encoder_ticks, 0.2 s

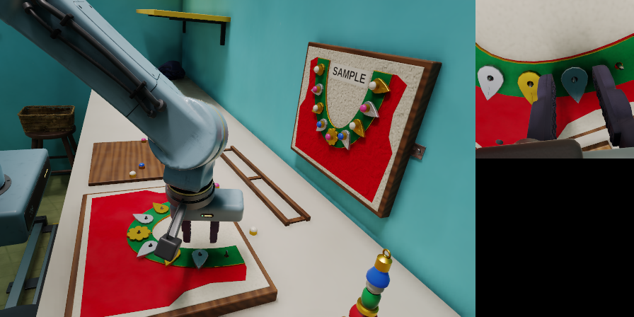R joints 68 47 39 100 -35 55 -109, 468 -316 66, 8 21 -98, 95 -30 1, 30. Torso joints 481. Base. Camera 371 -706 385, 36 84 -41, 93 -36 8
2818,2578,2491,3183,1644,2671,803,30,481,0,0,2048

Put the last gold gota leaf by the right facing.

2817,2577,2491,3183,1644,2670,804,30,481,0,37,2048
